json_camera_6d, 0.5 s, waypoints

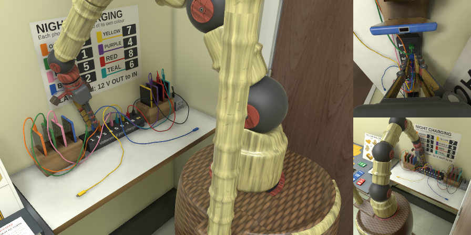R -318 15 1144, 16 71 69, -72 -39 57, 14. Base. Camera 695, 0 -86 -51
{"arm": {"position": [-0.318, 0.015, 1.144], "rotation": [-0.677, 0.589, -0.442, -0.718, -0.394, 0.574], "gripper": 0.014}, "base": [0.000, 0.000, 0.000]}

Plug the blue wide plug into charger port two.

{"arm": {"position": [-0.319, 0.032, 1.152], "rotation": [-0.672, 0.605, -0.427, -0.719, -0.396, 0.571], "gripper": 0.008}, "base": [0.001, 0.000, 0.000]}
